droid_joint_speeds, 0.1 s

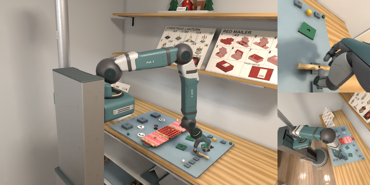R joints 33 70 103 -30 0, 510 -274 916, 0 0 -100, 84 -55 0, 13, tips 17 27 107, 18 67 107, 6 44 74. Torso joints 905. Base. Camera -484 -718 1582, 68 66 -30, 71 -70 5

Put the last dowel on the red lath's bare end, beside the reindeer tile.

[-0.02, 0.15, -0.14, -0.01, 0.01, 0.86, 0.000, 0.000, 0.000, 0.000, 0.000, 0.000, 0.000, 0.000, 0.000, 0.000, 0.000, 0.000, 0.00]
